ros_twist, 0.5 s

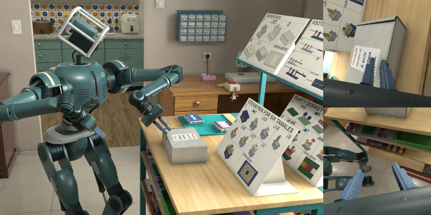R 405 -208 189, -5 67 -74, 99 -5 -11, 62. L 480 142 117, 70 27 -66, -45 -56 -70, 12. Base. Camera 1499 -1056 739, -63 71 -31, 75 67 2

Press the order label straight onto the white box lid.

right_twist: {linear: {x: 0.000, y: 0.000, z: 0.000}, angular: {x: 0.00, y: 0.00, z: 0.00}}
right_gripper: {position: 0.062}
left_twist: {linear: {x: 0.045, y: 0.052, z: -0.010}, angular: {x: -0.15, y: 0.07, z: -0.02}}
left_gripper: {position: 0.012}
cmd_vel: {linear: {x: 0.000, y: 0.000}, angular: {z: 0.000}}
